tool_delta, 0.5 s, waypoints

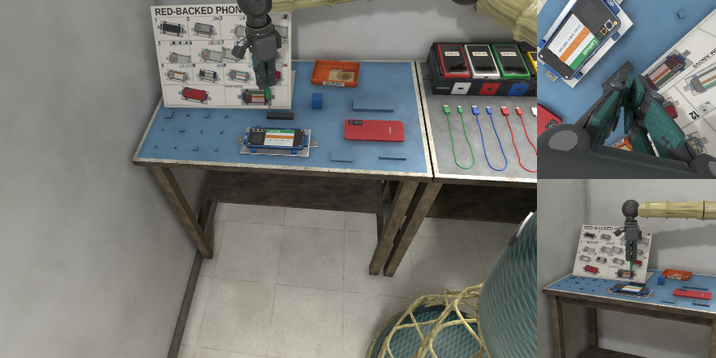R -65 621 796, 0 100 0, -38 0 93, 6. Base. Camera 1585, -8 81 59, 100 9 0

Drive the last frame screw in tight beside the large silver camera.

R521487485501500385494 B499500500
